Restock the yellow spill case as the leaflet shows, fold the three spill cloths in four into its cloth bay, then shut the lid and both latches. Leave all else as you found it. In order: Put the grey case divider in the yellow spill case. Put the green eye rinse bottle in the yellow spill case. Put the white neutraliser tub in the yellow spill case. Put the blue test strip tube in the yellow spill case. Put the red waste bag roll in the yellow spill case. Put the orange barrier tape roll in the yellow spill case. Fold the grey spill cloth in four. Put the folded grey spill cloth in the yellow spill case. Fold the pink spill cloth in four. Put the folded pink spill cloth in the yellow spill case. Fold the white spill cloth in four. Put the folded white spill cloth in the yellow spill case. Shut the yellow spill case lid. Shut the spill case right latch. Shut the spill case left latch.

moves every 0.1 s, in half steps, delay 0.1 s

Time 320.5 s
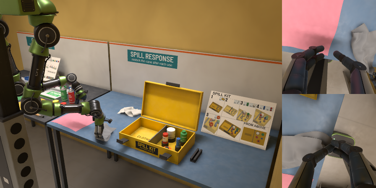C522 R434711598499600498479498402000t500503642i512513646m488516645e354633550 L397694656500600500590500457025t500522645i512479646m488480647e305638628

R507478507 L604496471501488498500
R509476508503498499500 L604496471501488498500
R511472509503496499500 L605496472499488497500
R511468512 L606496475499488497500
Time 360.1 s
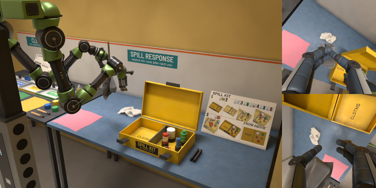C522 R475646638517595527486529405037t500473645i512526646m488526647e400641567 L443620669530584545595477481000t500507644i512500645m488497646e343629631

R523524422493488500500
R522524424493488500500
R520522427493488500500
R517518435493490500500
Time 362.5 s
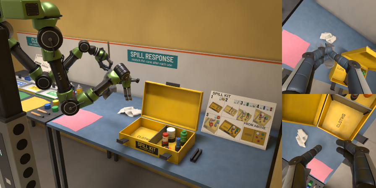C522 R482652618514597521496522403037t500473645i512526646m488526647e400642564 L443620669530584545595477481000t500507644i512500645m488497647e343629631

hold
hold
hold
hold
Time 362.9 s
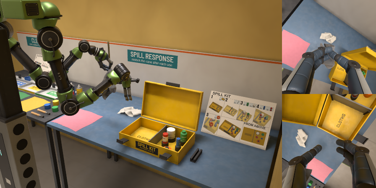C522 R482652618514597521496522403037t500473645i512526646m488526647e400642564 L443620669530584545595477481000t500507644i512500645m488497647e343629631

hold
R496498500 L494498501 B500499500
R493498503 L492498502 B500498500
R491498504 L491498504 B500496500
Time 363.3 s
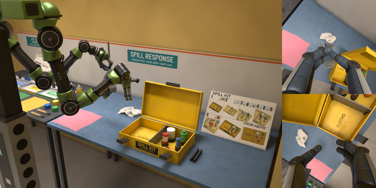C522 R482652618514597521496522403037t500473645i512526646m488526647e400642564 L443620669530584545595477481000t500507644i512500645m488497647e343629631

R490498505 L490498505 B499495500
R486498508 L486498508 B499494500
R485498509 L483498508 B499493500
R481498512 L481498512 B499492500
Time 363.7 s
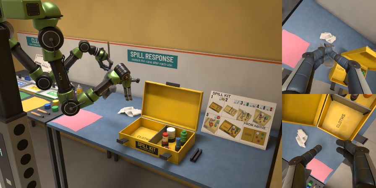C522 R482652617514597521496522403037t500473645i512526646m488526647e401642562 L444620668530584545595477481000t500507644i512500645m488497647e344629630

R479498515 L479500515 B499491500
R476498516 L478498517 B499490500
R475498517 L475498517 B499489500
R474498519 L474498519 B499488500
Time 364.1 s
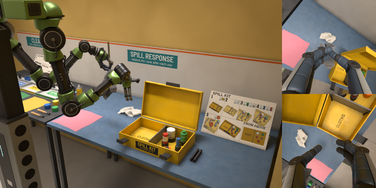C522 R482652617514597521496522403037t500473645i512526646m488526647e403642559 L444620668530584545595477480000t500507644i512500645m488497646e345630628

R471498520 L471500520 B499487500
R469498523 L467500522 B498486500
R467498522 L466498524 B498485501
R466498524 L465498525 B498484501
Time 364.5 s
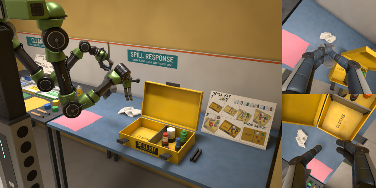C522 R483652617514597521496522402037t500473645i512526646m488526647e405642555 L444620668530584544595477480000t500507644i512500645m488497646e347631626

R463498524 L465496525 B498484500
R464498527 L464500527 B498484500
R461498528 L461498528 B498483500
R460498529 L460498529 B498482500
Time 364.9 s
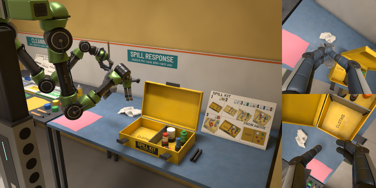C522 R483652617514597521496522403037t500473645i512526646m488526647e407642550 L444620668530584545595477481000t500507644i512500645m488497646e349633623

R461498528 L461498528 B498482500
R461498528 L461498528 B498482500
R461498528 L461498528 B498482500
R460498529 L460500529 B498482500
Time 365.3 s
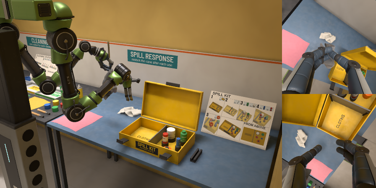C522 R483652617514597521496522402037t500473645i512526646m488526647e411642544 L445620668530584545595477481000t500507644i512500645m488497646e352634619

R460498529 L460498529 B498483500
R460498529 L460498529 B498483500
R461498528 L460498529 B498483500
R461498528 L461498528 B499483501
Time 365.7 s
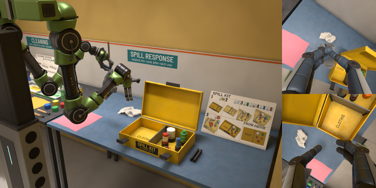C522 R483652617514597521496522402037t500473645i512526646m488526647e415642539 L444620668530584545595477481000t500507644i512500645m488497646e355635616

R464498527 L464498527 B499483501
R464500527 L465500525 B498484500
R465500525 L467500526 B498484500
R465498523 L466498524500502500500 B498485500
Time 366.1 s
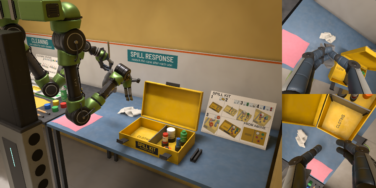C522 R483652617514597521496522402037t500473645i512526646m488526647e420642534 L445620668530584545595477481000t500507644i512500645m488497646e357635613

R466498521 L466498524 B499486500
R470498521 L469498523 B498487500
R472498522 L470500521 B499488500
R473498521 L474500519 B499489500
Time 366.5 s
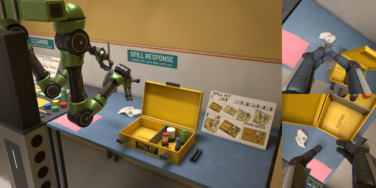C522 R483652617514597521497522402037t500473645i512526646m488526647e424642530 L444620668530584544595477480000t500507644i512500645m488497646e360636611

R475498517 L475498517 B499490500
R476498516 L476498516 B498490500
R480498513 L478498512 B499491500
R482498510 L482498510 B499493500
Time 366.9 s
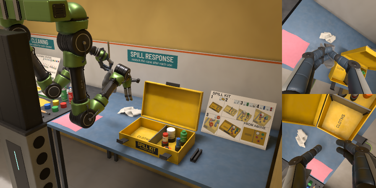C522 R482652617514597521496522402037t500473645i512526646m488526647e427642528 L444620668530585544595477480000t500507644i512500645m488497646e361636609

R485498509 L485498509 B500494500
R487500509 L486498510 B499495500
R489498507 L489498507 B500496500
L491500504
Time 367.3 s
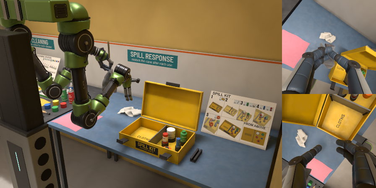C522 R482652617514597521497522403037t500473645i512526646m488526647e428642526 L444620668530585544595477480000t500507644i512500645m488497646e362636608

R493498500 L493498500
hold
hold
hold
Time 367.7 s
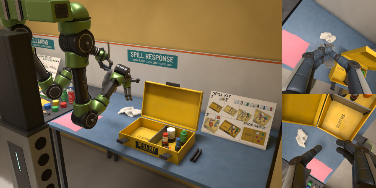C522 R482652617514597521497522403037t500473645i512526646m488526647e429642526 L444620669530585544595477480000t500507644i512500645m488497646e362636608

R498498499
hold
hold
hold
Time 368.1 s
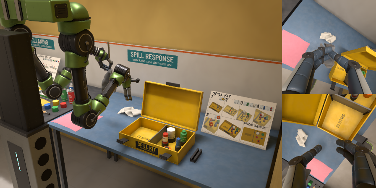C522 R482652617514597521497522403037t500473645i512526646m488526647e429642526 L444620669530585544595477480000t500507644i512500645m488497646e362636608

hold
hold
hold
hold
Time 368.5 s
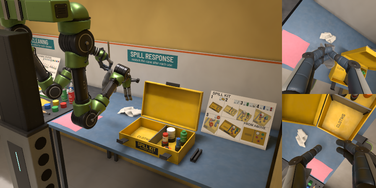C522 R482652617514597521497522403037t500473645i512526646m488526647e429642526 L444620669530585544595477480000t500507644i512500645m488497646e362636608

hold
hold
hold
hold
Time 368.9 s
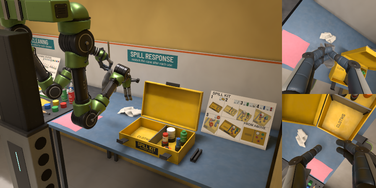C522 R482652617514597521497522403037t500473645i512526646m488526647e429642526 L444620669530585544595477480000t500507644i512500645m488497646e362636608

hold
hold
R494500498502498497500
R486502500503496495500
R475504503507490488500
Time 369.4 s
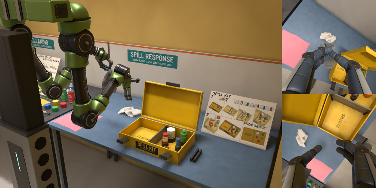C522 R482652617514597522497522403037t500473645i512526646m488526647e428642526 L444620669530585544595477480000t500507644i512500645m488497646e362636608

R464506505509486482500
R451510510513480475500
R445512513516476470500
R440514512518474468500
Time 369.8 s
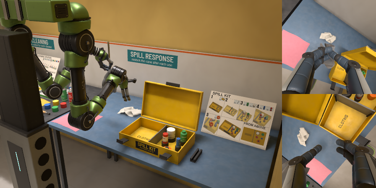C522 R476653619522594528507527404037t500473645i512526646m488526647e424642518 L444620669530585544595477480000t500507644i512500645m488497646e362636608

R438514513518472468500
R438516513518472468500
R438516513519472467500
R438516513519474467500
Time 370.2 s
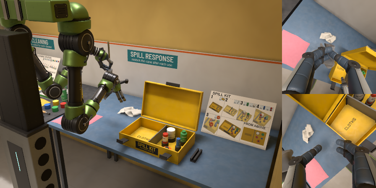C522 R467656621532586540526533409037t500473645i512526646m488526647e420640507 L444620669530585544595477480000t500507644i512500645m488497646e362636608

R438516513520474468500
R438514513520472468500
R438514513519472467500
R439514514519474467500
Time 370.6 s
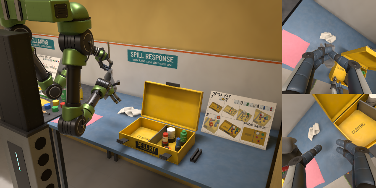C522 R458658624540575553544535418037t500473645i512526646m488526647e421637497 L444620669530585544595477480000t500507644i512500645m488497646e362636608

R440516517517476466500
R439518521517478466500
R441518526515478465500
R441520534515482462500
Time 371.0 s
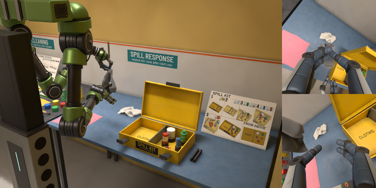C522 R450660627545562565560532427037t500473645i512526646m488526647e425636493 L444620669530585544595477480000t500507644i512500645m488497646e362636608

R442518539514484459500
R440518543512486458500
R439518544512486458500
R439518544512486458500
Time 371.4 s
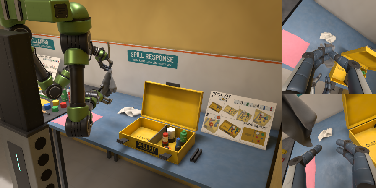C522 R441663634551546572572522434037t500473645i512526646m488526647e431637496 L444620669530585544595477480000t500507644i512500645m488497646e362636608

R440518543514486459500
R441518545514486459500
R444518547513486461500
R454518551511488467500
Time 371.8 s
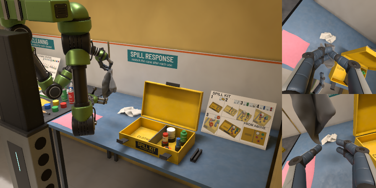C522 R433666641554530578580510441037t500473645i512526646m488526647e434640504 L444620669530585544595477480000t500507644i512500645m488497646e362636608

R462516552508490472500
R476512546
R487510536502496489500
R493506522
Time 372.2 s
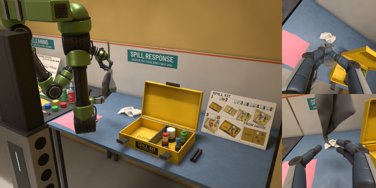C522 R428668649554518582583501445037t500473645i512526646m488526647e432641512 L444620669530585544595477480000t500507644i512500645m488497646e362636608

R498502511
hold
hold
hold
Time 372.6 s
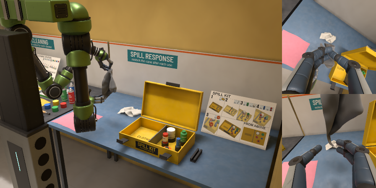C522 R428668651554518582584500445037t500473645i512526646m488526647e432641513 L444620669530585544595477480000t500507644i512500645m488497646e362636608

hold
hold
hold
R499500497
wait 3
R502500504t500496500i500504500m500504500
R506502509t500494500i500505500m500505500
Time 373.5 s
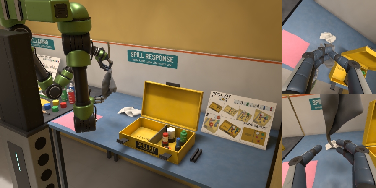C522 R428668651554518582584500445038t500472645i512527646m488527647e432641513 L444620669530585544595477480000t500507644i512500645m488497646e362636608

R511502516t500495500i500505500
R514504523
R516504527
R517504530
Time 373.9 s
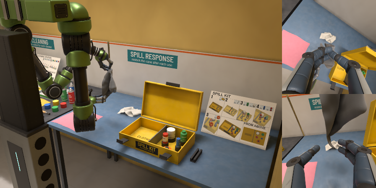C522 R430669654554518582584500445047t500467645i512532647m488531647e431642516 L444620669530585544595477480000t500507644i512500645m488497646e362636608

R517504530
R519504531
R516502524
R514502519
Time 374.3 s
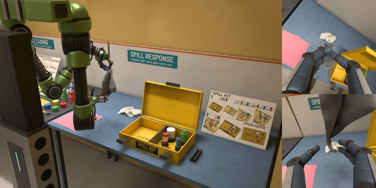C522 R433670659554517582583500445047t500467645i512532647m488531647e430642520 L444620669530585544595477480000t500507644i512500645m488497646e362636608

Re497500512 Le498498499
R504498505500498500500
hold
hold
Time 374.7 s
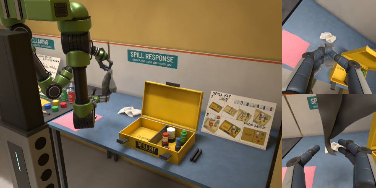C522 R434670661554517582584500445047t500467645i512532647m488531647e429642521 L443620669530585544595477480000t500507644i512500645m488497646e362636608

hold
hold
hold
hold
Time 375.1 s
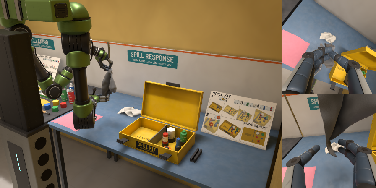C522 R434670661554517582584500445047t500467645i512532647m488531647e429642521 L444620669530585544595477480000t500507644i512500645m488497646e362636608

R497498498500500500500
hold
hold
hold
hold
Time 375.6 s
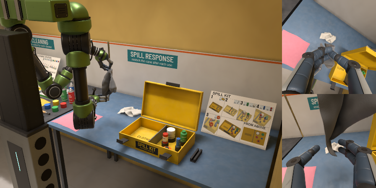C522 R434670661554517582584500445047t500467645i512532647m488531647e429642521 L444620669530585544595477480000t500507644i512500645m488497646e362636608

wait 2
R499500497
hold
Rt500505500i500495500m500494500
hold
Ri500495500
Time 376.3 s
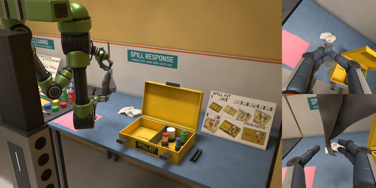C522 R434670661554517582584500445041t500470645i512529647m488528647e429642521 L444620669530585544595477480000t500507644i512500645m488497646e362636608

Rt500505500i500495500m500494500
Rt500504500i500495500m500494500
Rt500504500i500495500m500494500
Rt500504500i500495500m500494500
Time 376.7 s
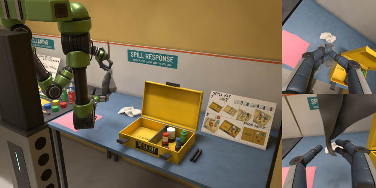C522 R434670661554517582584500445030t500475645i512523646m488521647e429642521 L444620669530585544595477480000t500507644i512500645m488497646e362636608

Rt500504500i500495500m500494500
Rt500504500i500495500m500494499
Rt500504500i500495500m500494499
Rt500504500i500495500m500494500
